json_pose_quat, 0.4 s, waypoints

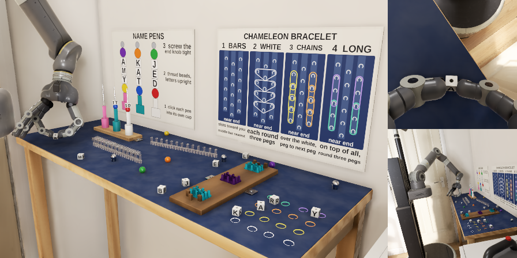R 445 264 27, -36 -17 -92, -69 71 14, 10, tips 0 -19 158, 30 105 171, 0 14 160, -30 105 171. Base. Camera -156 -706 336, 78 57 -26, 59 -81 0
{"arm": {"position": [0.445, 0.264, 0.027], "rotation": [0.203, 0.383, -0.901, 0.010], "gripper": 0.010, "thumb": [0.000, -0.019, 0.158], "index": [0.030, 0.105, 0.171], "middle": [0.000, 0.014, 0.160], "ring": [-0.030, 0.105, 0.171]}, "base": [0.000, 0.000, 0.000]}

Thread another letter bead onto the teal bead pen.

{"arm": {"position": [0.435, 0.284, 0.013], "rotation": [0.280, 0.488, -0.823, 0.083], "gripper": 0.000, "thumb": [0.000, -0.017, 0.157], "middle": [0.000, 0.011, 0.158], "ring": [-0.030, 0.106, 0.171]}, "base": [0.000, 0.000, -0.001]}
